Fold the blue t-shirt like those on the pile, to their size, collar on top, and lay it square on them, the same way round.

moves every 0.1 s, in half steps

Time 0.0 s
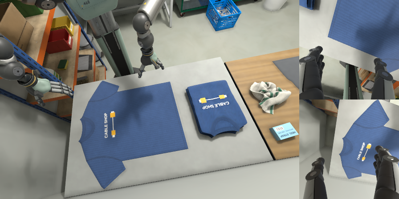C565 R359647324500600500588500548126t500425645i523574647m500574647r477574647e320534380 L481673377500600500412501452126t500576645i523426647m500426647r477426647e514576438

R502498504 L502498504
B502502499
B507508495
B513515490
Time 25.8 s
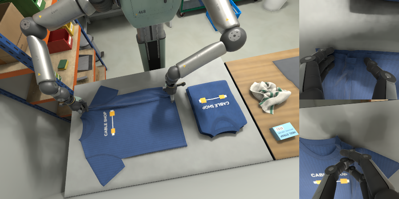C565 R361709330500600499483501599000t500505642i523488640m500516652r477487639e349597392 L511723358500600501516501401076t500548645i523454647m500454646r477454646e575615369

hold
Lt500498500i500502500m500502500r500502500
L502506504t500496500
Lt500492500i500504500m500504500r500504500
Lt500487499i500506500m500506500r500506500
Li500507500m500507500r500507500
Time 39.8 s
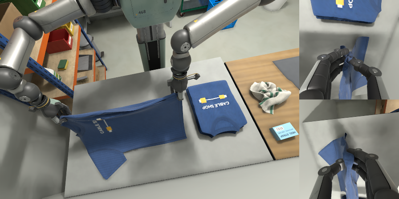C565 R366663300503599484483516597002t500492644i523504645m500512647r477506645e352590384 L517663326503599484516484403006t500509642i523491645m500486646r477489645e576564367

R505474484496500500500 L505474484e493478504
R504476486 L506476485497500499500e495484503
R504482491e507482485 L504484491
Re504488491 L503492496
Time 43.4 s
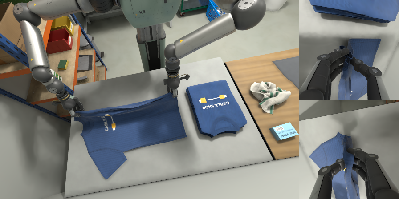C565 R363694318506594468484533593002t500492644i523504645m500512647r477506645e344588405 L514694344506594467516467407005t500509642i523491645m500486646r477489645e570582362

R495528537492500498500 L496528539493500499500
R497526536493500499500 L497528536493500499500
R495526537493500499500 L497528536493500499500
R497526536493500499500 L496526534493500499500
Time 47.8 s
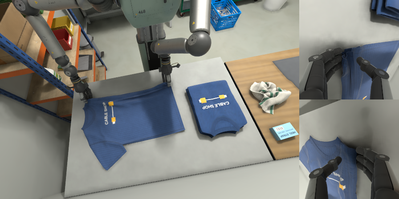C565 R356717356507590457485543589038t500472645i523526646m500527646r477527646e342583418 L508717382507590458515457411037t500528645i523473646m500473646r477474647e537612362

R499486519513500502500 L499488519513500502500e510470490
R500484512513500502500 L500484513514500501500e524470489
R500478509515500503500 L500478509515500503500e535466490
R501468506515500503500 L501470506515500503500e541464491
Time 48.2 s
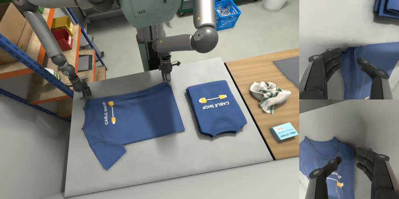C565 R356714358506594466484534593038t500472645i523526646m500527646r477527646e342581421 L508714384506594466516466407037t500528645i523473646m500473646r477474647e542605360

R500460504515500503500 L500462504515500503500
R502458504515500503500 L502460504515500503500
R499458503515500503500 L501460502515500503500
R500462500513500502500 L502464499513500502500
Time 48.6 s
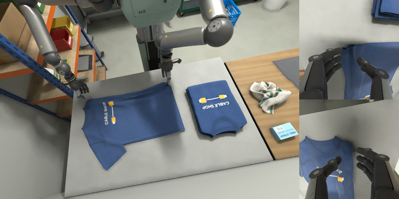C565 R356704359504598478484522596038t500472645i523526646m500527646r477527646e342577423 L507704384504598479516479404037t500528645i523473646m500473646r477474647e552597359

R502468495511500503500 L503468496510500501500
R503470489510500501500 L503470489508500502500
R505470484508500502500 L504470482508500502500
R505470477508500502500 L507472476507500501500
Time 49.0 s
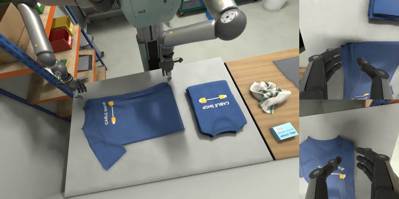C565 R356698356502599485484515597038t500472645i523526646m500527646r477527646e342577422 L508698381502599485516485402037t500528645i523473646m500473646r477474647e560590360

R509472470507500501500 L507472471507500501500
R508474464507500501500 L507474467508500502500
R508474461508500502500 L508476461508500502500
R507476459508500502500 L509478458507500501500e535488510
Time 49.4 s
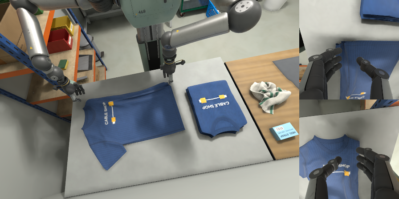C565 R357693348502600490484510598038t500472645i523526646m500527646r477527646e342580416 L509693374501600491517491402037t500528645i523473646m500473646r477474647e568584361

R508478457507500501500 L509480458507500501500
R510480456505500502500 L510480456505500502500
R510480456505500502500 L509482454505500502500
R509486458505500502500 L507486459505500502500
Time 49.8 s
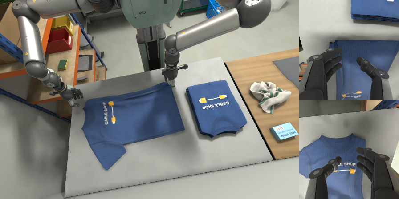C565 R359688337501600496484504599038t500472645i523526646m500527646r477527646e344586407 L511689363500600497517497401037t500528645i523473646m500473646r477474647e574581363

R509486458505498502500 L508488461505500502500
R508488464505498502500 L508488464504500500500
R506490469504500503500 L508490468503500501500
R504494482 L504494482
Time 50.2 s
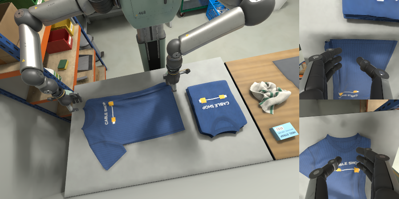C565 R361687330500600499483501599038t500472645i523526646m500527646r477527646e346591398 L512687356500600500516500401037t500528645i523473646m500473646r477474647e576580364

hold
L502498504
hold
hold
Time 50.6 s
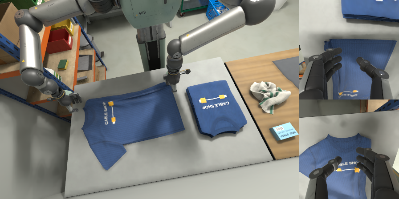C565 R361687329500600499483501599038t500472645i523526646m500527646r477527646e346591397 L512686355500600500516500401037t500528645i523473646m500473646r477474647e577580364

hold
R508500489t500496500i500504500m500504500r500504500e505500479 L504502491t500504500i500496500m500496500r500496500
R510500476t500493500i500508500m500507500r500507500 L506504478t500507500i500493500m500493500r500492500
R513500466500500500500t500490500i500511500m500510500r500510500 L507506471t500510500i500490500m500490500r500489500
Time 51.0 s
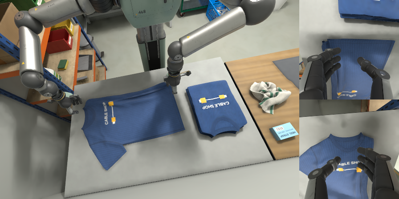C565 R362687325500600499483501599045t500468645i523531646m500531646r477531646e347591394 L513687351500600500517500401045t500532645i523469646m500469646r477470647e576579364

R513504466t500488500i500512500m500512500r500512500 L508508468t500512500i500489500m500489500r500488500
R514506463t500489500i500510500m500510500r500510500 L509508466t500512500i500488500m500489500r500488500
R516508462 L508510464500500500500i500492500r500492500
R516510459500500500500 L508514464i500495500
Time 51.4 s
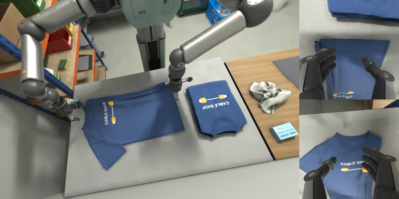C565 R365689316500600500483500599066t500457645i523541646m500541646r477541646e351595386 L515690343500600500516500401067t500543645i523458646m500458646r477458647e576581364

R516512459t500498500 L509516463500500500500e485506494
R516514459 L509518463
R516516459 L507518462500500500500
R515520460 L508522464
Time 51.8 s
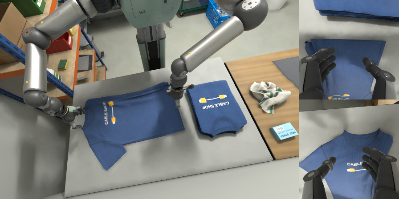C565 R368693307500600500483500599068t500456645i523542646m500542646r477542646e357598376 L516694334500600501517501401069t500545645i523457646m500457646r477457647e573583363

R514522463 L509524466
R513524466501500502500 L508526468
R511524466 L508526468500500500500
R512526468 L507528471
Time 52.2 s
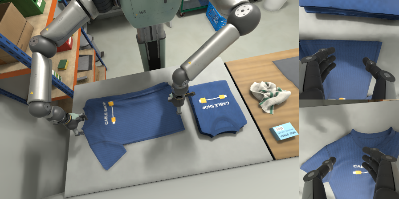C565 R370698299500600501483499599068t500456645i523542646m500542646r477542646e365602367 L518699327500600501516501401070t500545645i523457646m500457646r477457647e569587362

R512528473 L504528475
R510530476 L504528477
R506528478 L506528481501500502500
R507528483500500500500 L507528483
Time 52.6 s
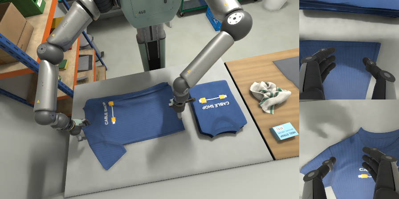C565 R372706292500600501483499599068t500456645i523542646m500542646r477542646e373606360 L519707321500600502516502401070t500545645i523457646m500457646r477457647e565592361

R507526485 L506528485
R508526486 L503528489
R505526488 L503528489
R504528491 L502528492
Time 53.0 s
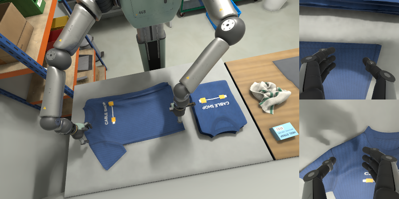C565 R373713288500600501483499599068t500456645i523542646m500542646r477542646e382610355 L519714318500600502516502401070t500545645i523457646m500457646r477457647e562597361

R504528495 L502526495
R504526500500500500500 L504526498
R503522501e564522474 L502522499
R504518503e556520478 L500518500
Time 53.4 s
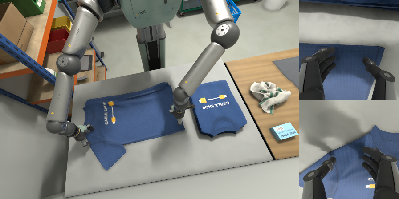C565 R373719287500600502483498599068t500456645i523542646m500542646r477542646e392614350 L519719317500600502516502401070t500545645i523457646m500457646r477457647e559601361

R505512504 L501514502
R502512508 L504512503
R502510508 L502512504
R504510507 L502514504
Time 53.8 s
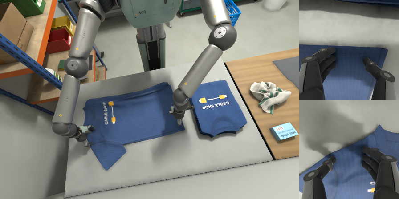C565 R373722287500600501483499598068t500457645i523542646m500542646r477542646e400618348 L519723317500600502516502401070t500545645i523457646m500457646r477457647e558604361

R502510508 L502514504
R503508510 L501508502
hold
hold
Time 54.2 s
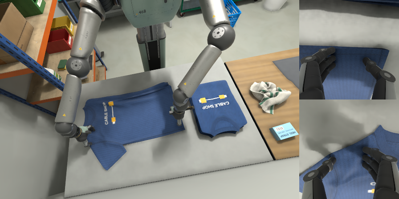C565 R373722286500600501483499598068t500457645i523542646m500542646r477542646e401618348 L519723317500600501516501401070t500545645i523457646m500457646r477457647e557605361

Rt500499501i500500501 Lm500499501
R503508510t500502500i500499500m500499500r500499500e490500503 L502506504t500499500i500501500m500501500
Rt500506500i500497500m500497500r500497500e482496505 Lt500494500i500503500m500503500r500503500
R502508512t500510499i500494500m500495500r500495500 L501506506t500490500i500505500m500505500r500505500
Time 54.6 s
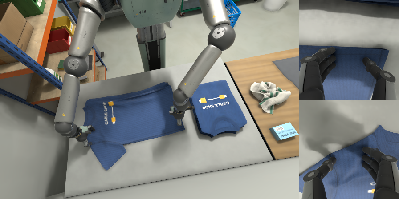C565 R373722286500600501483499598067t500457645i523542646m500542646r477542646e399617349 L519723317500600501516501401069t500544645i523457646m500457646r477457647e557605361

Rt500512499i500493500m500493500r500494500 Lt500487499i500507500m500507500r500506500
R503506514t500513499r500494500 L500506509t500487499r500506500
Rt500512499i500493500m500493500r500493500 Lt500488499i500507500m500507500r500507500
R502506512t500510499i500493500m500493500r500493500 L501506506t500489499i500507500m500507500r500507500
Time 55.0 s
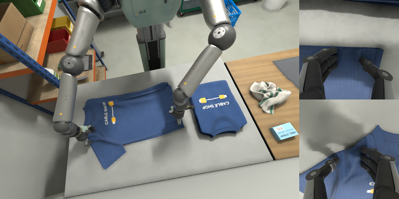C565 R372723288500600501483499598053t500466644i523538646m500537646r477537646e395616350 L519723318500600501516501401054t500534644i523462646m500462646r477462647e558605361

Rt500509499i500492500m500492500r500492500 L501506506t500491499i500508500m500508499r500508499
R503506510t500508499i500492500m500492500r500492500 L501506506t500491499i500508500m500508499r500508499
R503506510t500508499i500492499m500493499r500493499 L501506506t500492499i500508499m500508499r500508499
Rt500507499i500492499m500493499r500493499 L501506506t500492499i500508500m500507500r500506500
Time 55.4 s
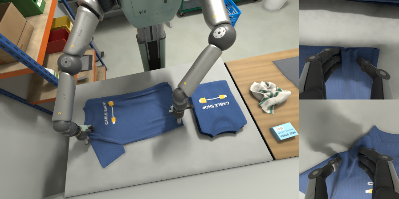C565 R372723289500600502483498598042t500473643i523532646m500532646r477532646e393615351 L519723318500600502516502401041t500528643i523467646m500469646r477469646e558605361

R504506507t500507499i500493499m500493499r500493499 L501506506t500493499i500508500m500506500r500505500
Rt500506499i500494500m500494500r500494500 L501504506t500493499i500507500m500506500r500505500
R502504508t500506499i500495500m500494500r500494500 L503504505i500507500r500505500
R502504508i500495500m500495500 L503506505t500494499i500507499m500505499r500505499
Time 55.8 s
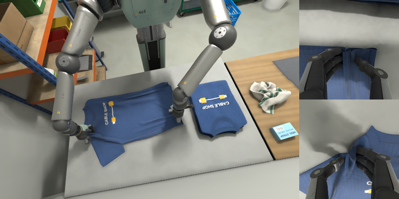C565 R372723289500600502483498598031t500478642i523527645m500527646r477527646e391615351 L519724320500600502516502401029t500522643i523472646m500475646r477474646e558605361

R504504507t500505500i500495500m500495500r500495500 L502504504m500505500r500505500
R504504507i500495500m500495500r500495500 L502504504t500495500i500507500m500505500r500505500
Rt500504500i500495500m500495500r500495500 L502504504m500504500r500504500
R503504505t500504500i500495500m500495500r500495500 L502504504t500496500i500505500m500504500r500504500
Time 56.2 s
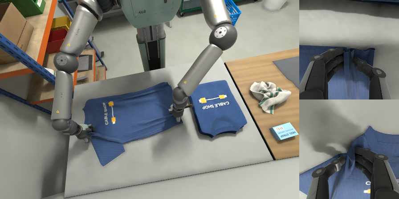C565 R372723291500600502483498598023t500482642i523522645m500522646r477522646e389614352 L519724320500600502516502401021t500517643i523477646m500479646r477478646e559605361

R503504505t500505500i500495500m500495500r500495500 L502504504t500495499i500506499m500505499r500504499
R503504505t500504499 L502504504r500504500
R503504505t500505499i500495499m500495499r500495499 L502504504t500496499i500505500m500504500r500504500
Rm500495499r500495499 L502504504t500496499i500504500m500504500r500504500
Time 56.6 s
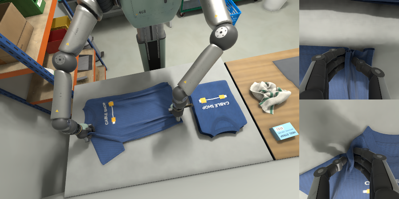C565 R372723291500600502483498598016t500486642i523519645m500519645r477519645e387614353 L519724321500600502516502401014t500514642i523481645m500482645r477482646e559605361

R503504505t500504499 L502504504i500504500e498500501
R503504505i500497500m500496500r500496500 L503504505t500496500i500504500m500504500r500504500e497498499
R503504505i500497500 Li500504500
R503504505m500497500r500497500 L502504504t500497500m500503500r500503500
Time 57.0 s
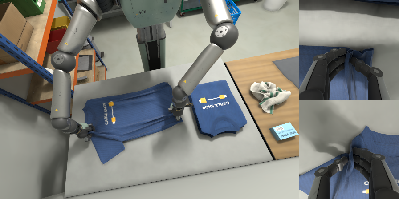C565 R372723292500600502483498599011t500488642i523516645m500516645r477516645e385613354 L518724322500600502516502401008t500511642i523484645m500485645r477485646e559604361

R503504505t500503500i500497500m500497500r500497500 L502504504t500496499i500504499m500504499r500504499
R503504505 L503504505i500504500
R503504505m500497500 L503504505t500496499
R503504505t500503499i500498500m500497500r500497500 L501504506i500503500m500503500r500502500
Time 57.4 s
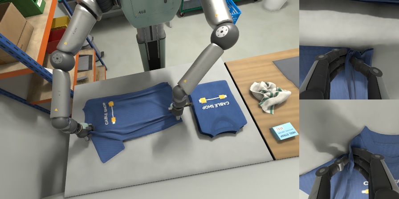C565 R372723292500600502483498599007t500489642i523514645m500514645r477514645e384613355 L518724322500600502516502401006t500510642i523487645m500487645r477487645e560604361

R502504508t500503499i500497500m500497500 Lm500503500r500502500
Rr500497500 L503504505t500496499m500503500
Rt500503499m500498500 Li500503500m500503500r500502500
Rm500498500 L502504504
Rt500503499i500498500r500498500 Lm500503500
L502504504t500495499r500502500
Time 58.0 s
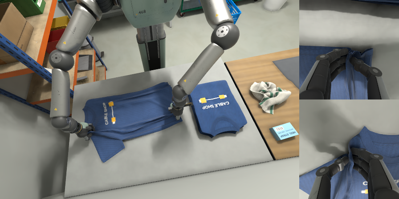C565 R372723293500600502483498599004t500490642i523512645m500512645r477512645e383613355 L518724323500600502516502401004t500510643i523489645m500488645r477490645e560604361

Rm500498500 Lt500495498m500503499
Rt500504499 Lt500494498i500502500m500504499
hold
Rm500498500r500498500
Ri500498500m500497500 Li500502499r500502499
Lt500494498
hold
Rt500504499 Li500502500
Rr500497500
R504504503
R504500503m500497499 L502500504
R503492505t500505498i500497499m500496499r500497499 L503492505
R501482506498500501500 L503482505m500505499r500502500
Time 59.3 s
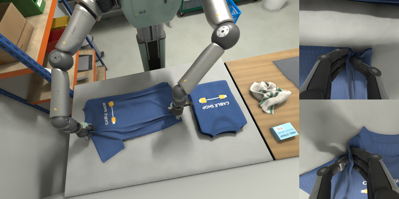C565 R372722293500600502483498598004t500491642i523511645m500512645r477511646e382612356 L518723323500600502516502401003t500509643i523491645m500488646r477490645e561603361

R500472509 L501472506497498499500t500494498
R500464512497500499500 L502466508i500502500
R500462512 L502466512498500501500
R500464512498500501500 L501466511m500506498r500503499
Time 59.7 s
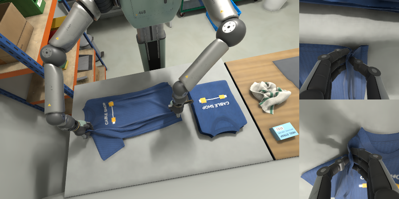C565 R371716294500600500483500599004t500491642i523511645m500512646r477510645e375608360 L518717324500600500517500401003t500509643i523492645m500488646r477491645e565599361

R500464513 L501464511t500494497i500502499
R499464514 L500466513m500507498
R498466517 L501466515499500498500
R497468520 L500466516
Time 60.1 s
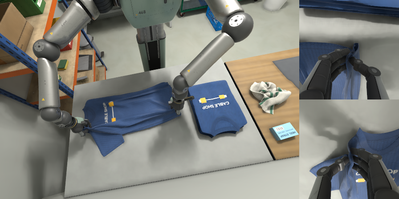C565 R371710297500600500483500599004t500491642i523511645m500512646r477510645e369603364 L518710326500600500517500401003t500509643i523493645m500488646r477491645e568594362

R500470521 L501470518
R499472519 L501474518
R498476517 L501478515
R500484513 L501484511
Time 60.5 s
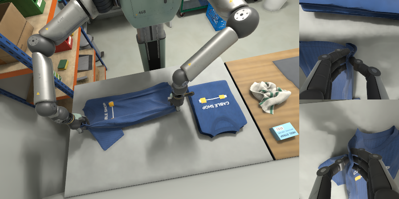C565 R370703301500600500483500599004t500491642i523511645m500512646r477510645e364600368 L518703330500600500517500401003t500509643i523493645m500488646r477491645e570590362

R502492508
hold
hold
hold
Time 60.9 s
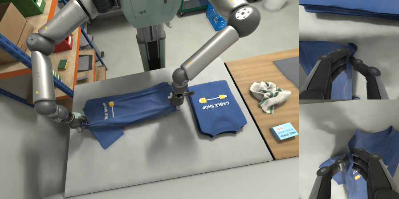C565 R370703301500600500483500599004t500491642i523511645m500512646r477510645e364600368 L518703330500600500517500401003t500509643i523493645m500488646r477491645e571589362

L502498504
hold
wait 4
R502496504 L502498504
R501486506 L500490509
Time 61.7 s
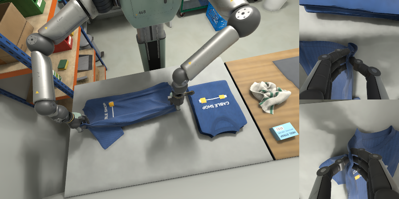C565 R370703301500600500483500599004t500491642i523511645m500512646r477510645e363600368 L518703330500600500517500401003t500509643i523493645m500488646r477491645e571589362

R500476512 L500480512e500484500
R500470516 L500474516
R499468519 L501472518
R497466520 L500470521
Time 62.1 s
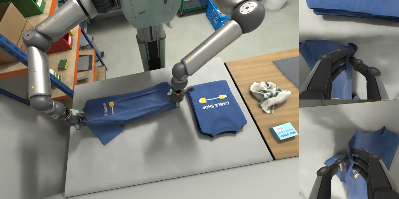C565 R370696305500600500483500599004t500491642i523511645m500512646r477510645e360597372 L517697334500600500517500401003t500509643i523493645m500488646r477491645e572586363

R498464522 L498470522
R497462524 L499468523
R496462527 L498466526
R497460529 L499466528
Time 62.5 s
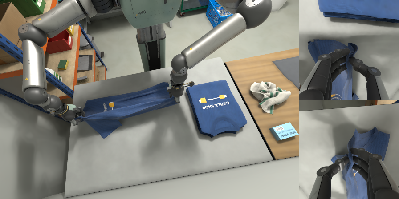C565 R369690309500600500483500599004t500491642i523511645m500512646r477510645e356594377 L516691338500600500517500401003t500509643i523493645m500488646r477491645e575581364

R497460531 L498468530
R496462534 L498468533
R496464534 L498468533
R496466534 L498470533
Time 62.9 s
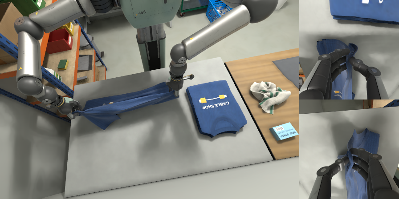C565 R368682315500600500483500599004t500491642i523511645m500512646r477510645e352591384 L516684344500600500517500401003t500509643i523493645m500488646r477491645e577578365

R497466536500500500500 L496472534
R495468537 L497472536e502478504
R494470540 L498474538
R496474534 L498480533
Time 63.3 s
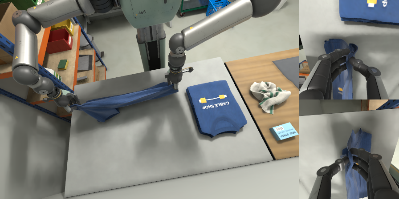C565 R366675323500600500483500599004t500491642i523511645m500512646r477510645e348589392 L514678352500600500517500401003t500509643i523493645m500488646r477491645e578573366

R496478527e491488521 L498484526
R497482524e493484517 L498484522e500496500
R498486522e494486515 L499488519e497494504
R498490517e497494511 L501492518
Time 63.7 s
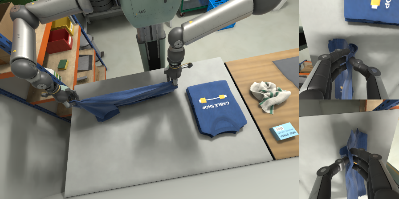C565 R366672328500600500483500599004t500491642i523511645m500512646r477510645e346586397 L513675357500600500517500401003t500509643i523493645m500488646r477491645e579571366

R499488514e497496511 L500492516
R500492512e498498505 L500492513
R500496509e499500503 L500492513
R501496506e500500500 L501494511
